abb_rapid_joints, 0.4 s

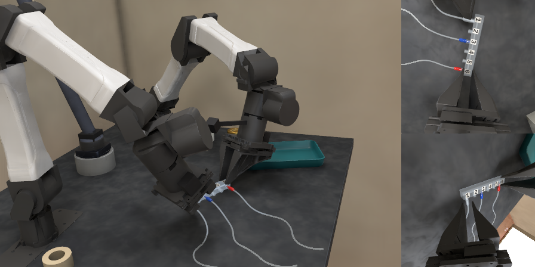R joints 7 -4 134 29 67 45, 322 -172 41, 28 42 -86, 47 72 51, 17. L joints 38 47 62 70 69 93, 370 -68 41, -21 -29 -94, -82 57 1, 17. Camera 593 -820 447, -32 88 -36, 95 31 -7
T_ROB_R: MoveAbsJ [7.2,-4.2,134.2,28.9,67.4,44.6], vmax, fine, tool0;
T_ROB_R: g_MoveTo 17.4;
T_ROB_L: MoveAbsJ [37.8,47.4,62.1,69.9,69.3,93.5], vmax, fine, tool0;
T_ROB_L: g_MoveTo 17.1;

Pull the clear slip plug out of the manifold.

T_ROB_R: MoveAbsJ [7.4,-3.2,135.4,26.2,67.4,45.2], vmax, fine, tool0;
T_ROB_L: g_MoveTo 7.1;
